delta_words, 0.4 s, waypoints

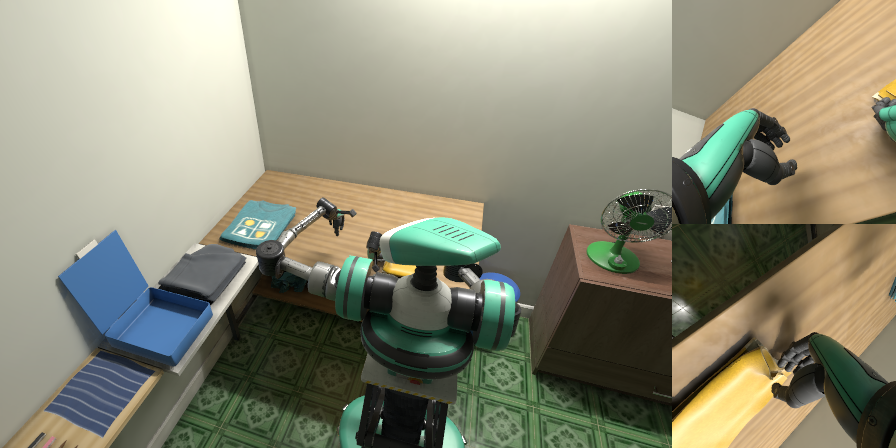R 189 1191 1281, 72 59 37, -69 59 41, 26, tips 15 26 124, 21 67 125, 4 68 125, -12 68 121, -27 70 110. L -19 1090 1355, 0 100 0, -28 0 -96, 28, tips 15 -25 124, 21 -68 125, 4 -68 125, -12 -69 122, -28 -71 109. Base. Camera 1238, -2 61 79, 100 3 0

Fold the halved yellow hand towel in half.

R left 24 up 4 tipaway 2 tipleft 6t500500500i500500500m500500500r500500501l500500500 L right 0t500500500i500500500r500501500 B500500500
